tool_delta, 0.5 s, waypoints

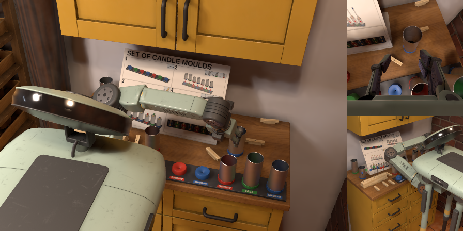R 205 896 1077, 26 81 53, 89 1 -45, 69. Camera 1017, 2 60 80, 100 -3 0

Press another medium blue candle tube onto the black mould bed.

R493525535503499494505
